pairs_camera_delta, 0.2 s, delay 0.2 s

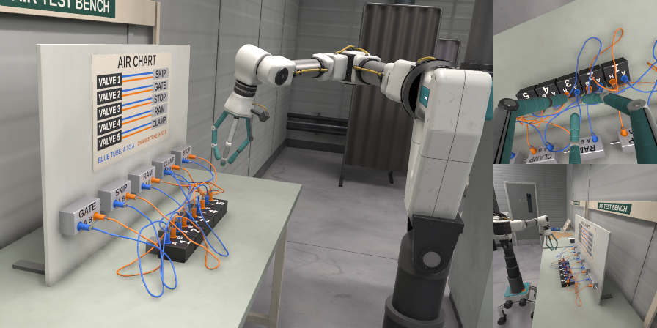R -64 -13 1343, -28 87 40, -87 -5 -49, 26, tips 0 -20 200, 17 10 199, -17 10 199. Base. Camera 607, 7 -96 -26

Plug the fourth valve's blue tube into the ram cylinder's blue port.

position x=+21 y=-1 z=-7 rotation rx=-1.5 ry=+0.4 rz=-2.4 grip=-1 thumb thumb_x=+0 thumb_y=+0 thumb_z=+0 index index_x=+0 index_y=+0 index_z=+0 middle middle_x=+0 middle_y=+0 middle_z=+0 | base forward=+0 left=+0 turn_left=+0.0
